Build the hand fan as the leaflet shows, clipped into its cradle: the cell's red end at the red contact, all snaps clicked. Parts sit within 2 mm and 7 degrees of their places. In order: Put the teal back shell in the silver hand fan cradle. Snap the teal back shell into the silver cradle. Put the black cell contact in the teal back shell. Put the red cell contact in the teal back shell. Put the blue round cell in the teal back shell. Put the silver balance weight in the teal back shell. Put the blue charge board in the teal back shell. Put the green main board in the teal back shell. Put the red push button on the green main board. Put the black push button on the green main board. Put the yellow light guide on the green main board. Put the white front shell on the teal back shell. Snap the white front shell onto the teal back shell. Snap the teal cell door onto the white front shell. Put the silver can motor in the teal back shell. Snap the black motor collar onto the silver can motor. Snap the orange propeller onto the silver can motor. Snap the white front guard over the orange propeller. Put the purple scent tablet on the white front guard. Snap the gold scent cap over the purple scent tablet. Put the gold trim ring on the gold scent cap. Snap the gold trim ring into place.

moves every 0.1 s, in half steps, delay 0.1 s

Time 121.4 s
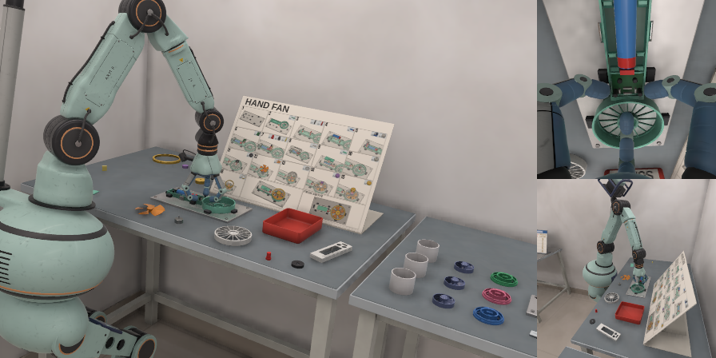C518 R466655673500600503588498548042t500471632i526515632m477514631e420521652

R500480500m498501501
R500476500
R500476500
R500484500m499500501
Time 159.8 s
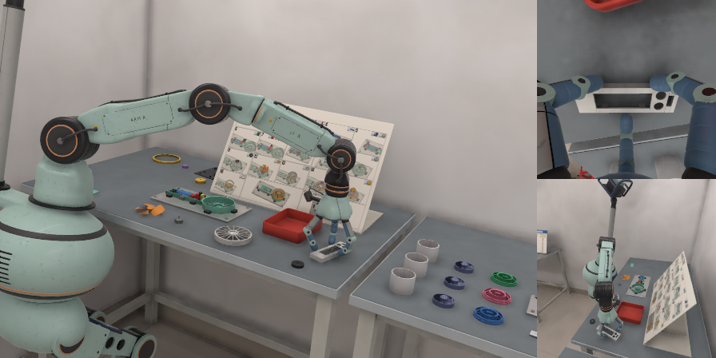C518 R554656604500600500596500526061t500461641i533520641m467519640e471570617

R500508500
R500506500
Rt500502498i495497493m505497493
Rt500510493i490494492m510494492
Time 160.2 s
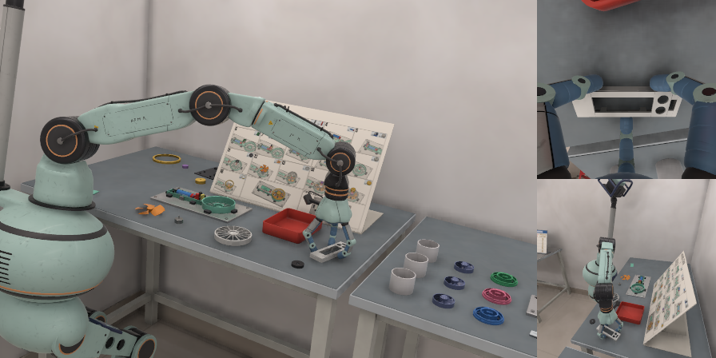C518 R554658604500600500596500526061t500461641i533520641m467519640e472570617

Rt500509496i498499500m503499500
Rt500503500i499500503m503499503
Rt500499502i499501503m503499502
Rt500499500i496499499m506496498
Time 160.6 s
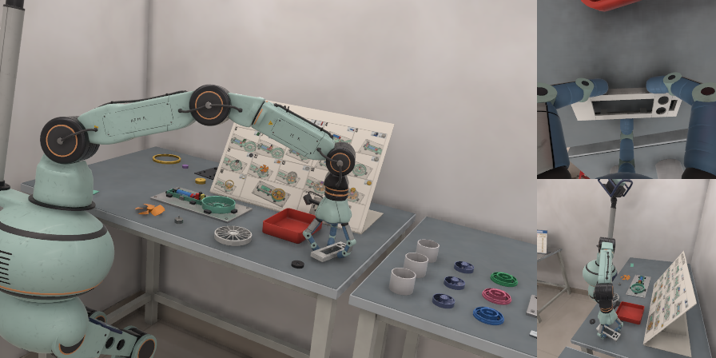C518 R554658604500600500596500526053t500467638i530517639m469519639e472570617

hold
Rm505497497
hold
R500498500
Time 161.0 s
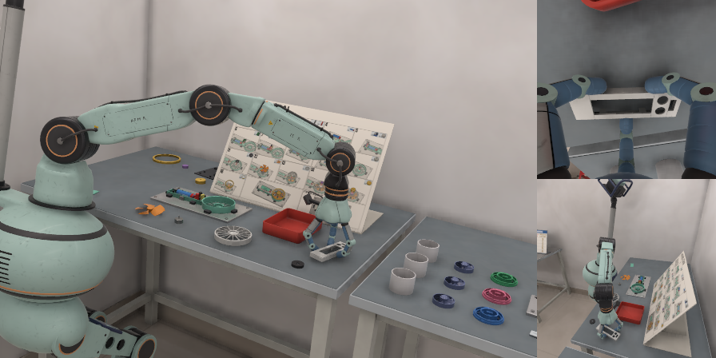C518 R554658604500600500596500526052t500466638i529515638m469517638e472570617

R500494500
R500488500
R500484500
R500482500i497501498
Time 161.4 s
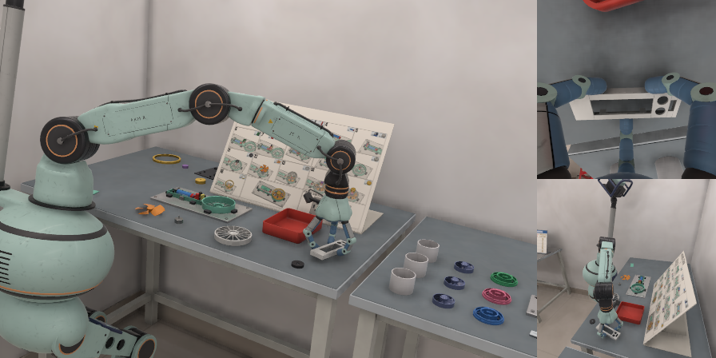C518 R554656604500600500596500526052t500466638i529515638m469517638e471570617

R500480500
R500484500
R500490500
hold
